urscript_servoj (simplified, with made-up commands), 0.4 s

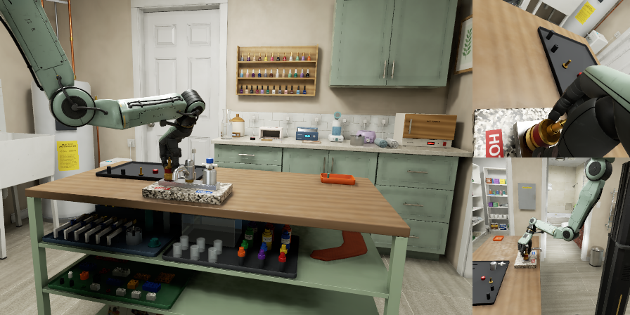R joints 31 15 85 38 -100 -88, 533 -126 916, 1 0 -100, 43 90 1, 25, tips 20 25 149, 20 87 150, 7 52 90, -13 48 80. Torso joints 796. Base. Camera -340 -804 1143, 89 42 -17, 43 -90 2
servoj([0.5336, 0.2566, 1.4767, 0.6608, -1.7463, -1.5429])
rq_move(199)
set_thumb([0.020, 0.025, 0.149])
set_index([0.020, 0.087, 0.150])
set_middle([0.007, 0.052, 0.090])
set_ring([-0.013, 0.048, 0.080])
set_torso([0.796])
set_base([0.000, 0.000, 0.0000])

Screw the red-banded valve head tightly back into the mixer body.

servoj([0.4900, 0.3796, 1.2959, 0.6139, -1.9249, -1.8848])
set_index([0.020, 0.088, 0.150])
set_ring([-0.014, 0.049, 0.079])
set_base([0.000, 0.000, -0.0001])
